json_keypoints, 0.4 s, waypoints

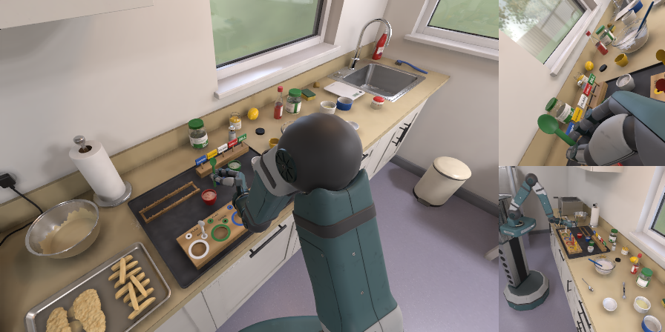R 556 266 187, 47 87 -12, 82 -48 -30, 4, tips 15 38 125, 24 56 126, 7 57 126. Base. Head -2 44. Camera 22 171 752, 71 -2 -70, -3 -100 0
{"arm": {"points": [499.5, 161.3, 202.0, 546.1, 272.0, 191.1, 565.6, 260.5, 183.9], "thumb": [15.1, 38.0, 125.0], "index": [24.2, 56.4, 126.0], "middle": [6.9, 57.0, 125.6]}, "base": [0.0, 0.0, 0.000], "head": [-0.028, 0.776]}

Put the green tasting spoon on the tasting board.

{"arm": {"points": [435.7, 129.4, 108.8, 485.0, 239.0, 118.0, 502.3, 229.7, 114.2], "thumb": [15.9, 46.3, 122.1], "index": [23.3, 52.7, 124.8], "middle": [6.5, 54.2, 124.6]}}
